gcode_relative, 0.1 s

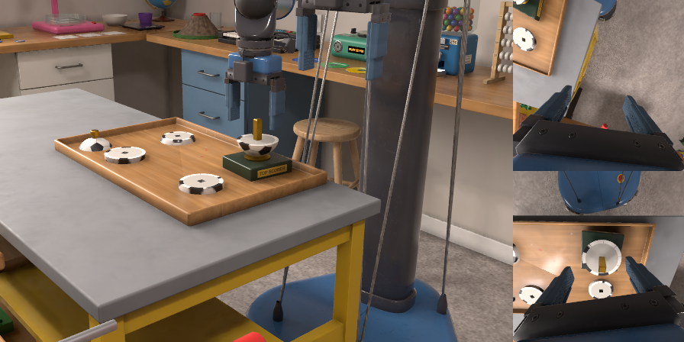R 384 -68 113, 0 0 -100, 2 100 0, 94. L 577 223 275, 0 0 -100, 0 100 0, 94. Base. Camera 1324 651 426, -75 -57 -34, -61 79 1

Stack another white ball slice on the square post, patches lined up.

T1 G91 G1 X8.4 Y-18.1 Z7.2 A0.1 B-0.1 C4.1 S94.0
